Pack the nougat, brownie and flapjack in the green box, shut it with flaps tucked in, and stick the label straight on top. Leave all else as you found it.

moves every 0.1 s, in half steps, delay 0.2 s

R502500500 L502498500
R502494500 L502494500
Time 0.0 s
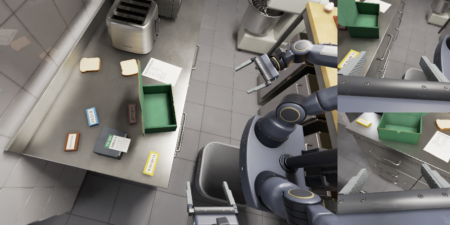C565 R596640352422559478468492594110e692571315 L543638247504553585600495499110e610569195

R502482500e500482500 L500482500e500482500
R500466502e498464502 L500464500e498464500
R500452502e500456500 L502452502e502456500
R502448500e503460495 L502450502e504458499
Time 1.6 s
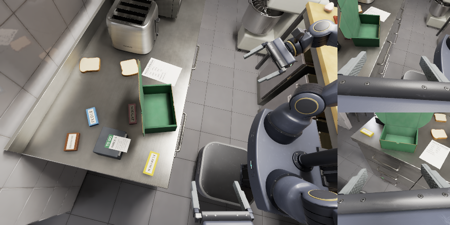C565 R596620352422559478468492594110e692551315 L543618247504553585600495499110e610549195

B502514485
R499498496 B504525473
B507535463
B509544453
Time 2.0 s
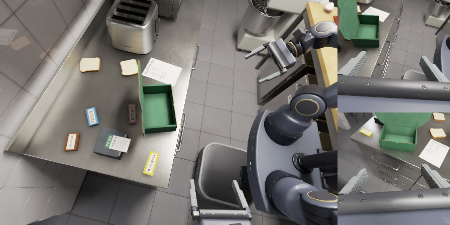C565 R597620351421559480470492595110e691551312 L542618248506553585600495496110e607549194

B511551445
B512556438
B513561433
B514566428
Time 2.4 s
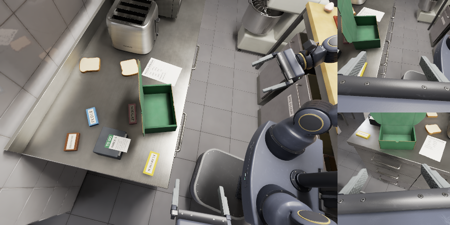C565 R601619340419559492485492598110e689551291 L530618246518553583598495481110e589549184

B515567427
B515566428
B515564430
B514561433
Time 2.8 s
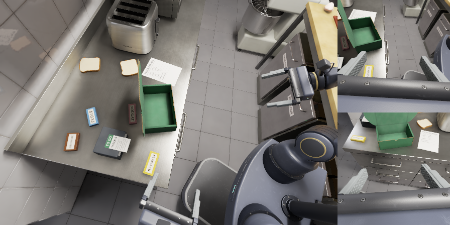C565 R603619323420559512509492599110e675551251 L512618248538553576591495458110e552549174

B513557436
B510551444
B508544452
B506534463
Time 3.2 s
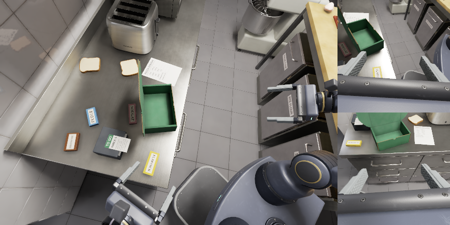C565 R602619310424559527527492596110e659551225 L499618254552553568581495442110e524549173

B505524473
B503514484
hold
hold
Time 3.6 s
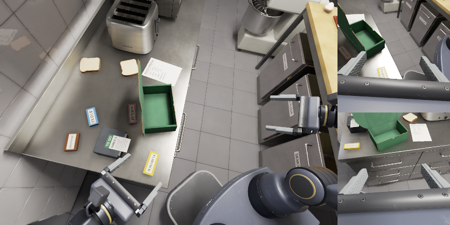C565 R601620304426559533536492593110e651551215 L493618257557553563576495435110e511549175

R495516495500488498473 L485508509500488502462 B500500500
R481534487497472494500 L461522519498472502500
R466552482494456491500 L437538532498456502500
R460566479494444489500 L422546540499446504500
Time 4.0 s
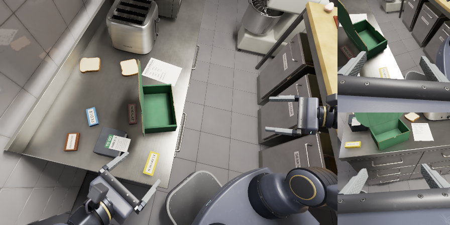C565 R600622303425560529530492595110e651550216 L491619259553553566580496440110e511549175

R457576477492438489500 L410550544499440504500
R457578475492436489500 L406550545499438504500
R457578473494436491500 L406550543497438505500
R457578473495438493500 L406552541496438503500
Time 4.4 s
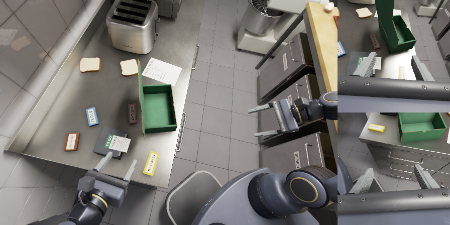C565 R591637299426566493488496599083e653546242 L473629267522555581597497475072e507550177

R454580472495440495500 L405552537498440502500
R450582472495440497500 L409548535500444502500
R444586469496442503500 L418542531500452500500
R437590468499446508500 L428540527500460498500
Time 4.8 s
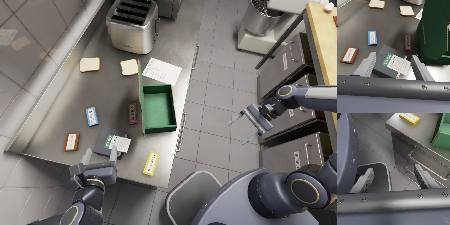C565 R581654293440569459444502583083e644549275 L453640276485556581598498519072e500554183

R425586467505462519500 L433536524499466496500
R414580464510476531500 L430536527499470496500
R411560469515498540500 L422536530499476494500
R417536476518518544500e536584567 L422538532501482492500
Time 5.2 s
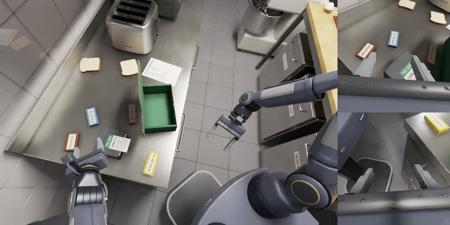C565 R563675285451563440418490557083e626568306 L435651283463558573587496548072e490562194

R430516482517528538500e565588557 L439530523501490492500e430574482
R443504490515530530500 L464518515
R454498492514526522500 L475508507500502498500
R462496493511522516500 L481504509501508496500
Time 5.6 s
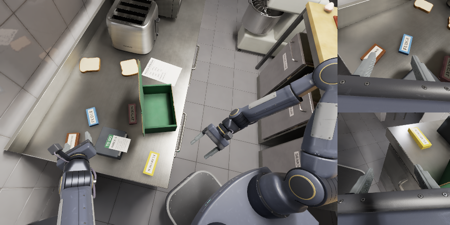C565 R548680281429553454432465564083e632582317 L423657289460560569583492555072e480572195

R467498488508516511500 L474504503501510494500
R475494494506512509500e590714492 L476506504499516494500
R474488501505512507500e549678479 L477508506499522494500
R465490500507510503500e501628486 L476512502497528494500
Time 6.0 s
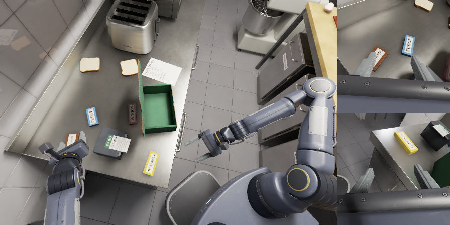C565 R539680279417547469447452570083e657627323 L417660290468562571587488549072e465597180

R442490496506504491500 L475518498493534495500
R421490490502494479500 L477520494489540498500
R423492487499484472500e368420544 L471532485484542503500
R437494491496478468500e385428527 L463546476477542510500
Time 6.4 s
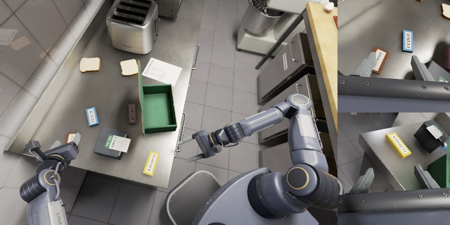C565 R527678279420553473445453569083e646639326 L411663290488567573595487528072e461618181

R452496492492472467500e398466510 L465548474474532515500
R456496492488466466500e401502501 L469544477477520516500
R459494489483462464500e393522493 L481528483484508513500
R461494489482460465500 L492510491
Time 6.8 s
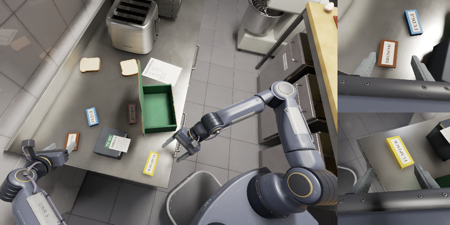C565 R516678277439567458426470560083e628630329 L404672286499577564600496507072e460624191

R470494491485464470500 L499498496498500502500
R479496494488472478500
R489498498494484487500
hold
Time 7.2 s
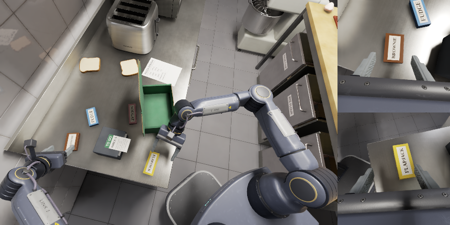C565 R508676275471572437408496538083e605633326 L402675284497580560600500505072e461624194

hold
hold
hold
hold
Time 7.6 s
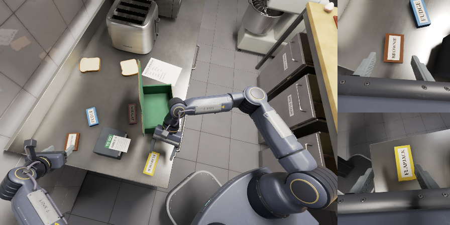C565 R507677275476572435406500534083e599634324 L402675284497580560600500505072e461624194

R504498499
L506496501
R504498499
R504498499
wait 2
R494512487 L504510509500500500497
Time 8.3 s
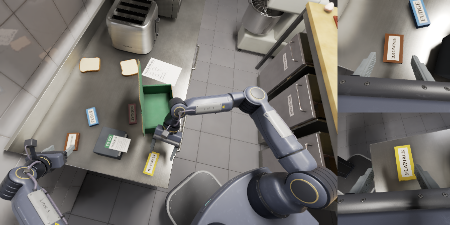C565 R507676275476572435406500534083e599633324 L402675284497580560600500505072e461624194

R485528474 L502526522
R475544464 L502544534500498500500
R469546461500500500497 L503552538
R469540465 L504546534
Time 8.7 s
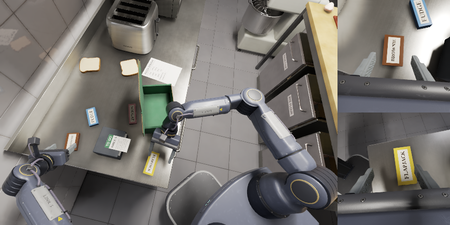C565 R505681272476572435406500534083e597635323 L402679288497580560600500505072e461626197

R473530476 L503534526500500500497
R477522484 L502526522
R482516489 L503518518500500502497
R489508494 L503508508
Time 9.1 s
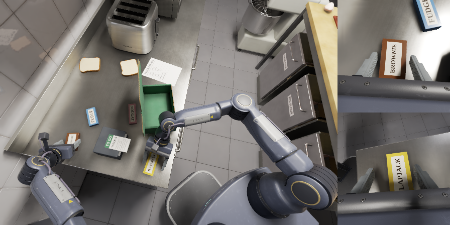C565 R498689265477572435406500534080e589640319 L402689294497580560600499505066e463632207

R498502498 L502502500500498500497
hold
R504498499500500500497 L506496499500500500497
hold
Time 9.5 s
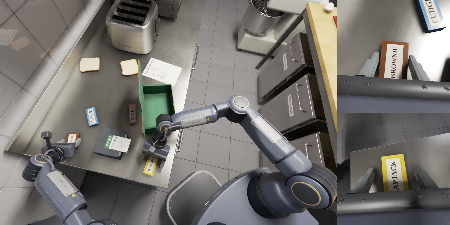C565 R495691264476572435406500534080e586641318 L402691296497580560600500506060e465634212

L504496497500500500497
L504498499
R502498500500500502497 L504498501500500500497
hold
